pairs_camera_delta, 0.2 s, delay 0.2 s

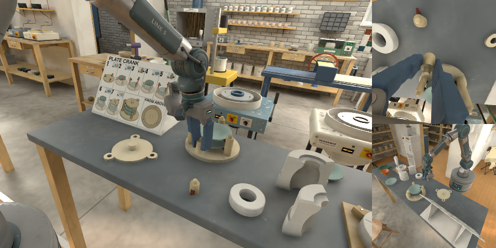R 38 60 648, 12 88 46, -63 -29 72, 26. Base. Camera 1316, 6 -89 -46

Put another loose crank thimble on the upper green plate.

position x=+30 y=-18 z=+12 rotation rx=+2.2 ry=-16.6 rz=-3.5 grip=-26
